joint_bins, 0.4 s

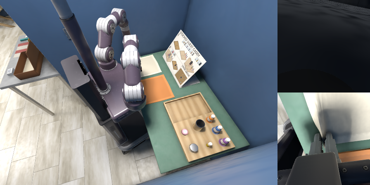R joints -60 49 34 75 -1 21 -12, 272 173 15, 1 1 -100, 95 -30 1, 11. L joints 34 35 49 87 0 9 38, 336 378 15, 1 1 -100, 95 -31 0, 5. Torso joints 764. Base. Camera -88 -554 973, 24 49 -84, 84 -53 -7

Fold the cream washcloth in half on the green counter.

130 128 128 128 129 127 124 15 126 129 127 126 127 130 131 0 128 128 128 128
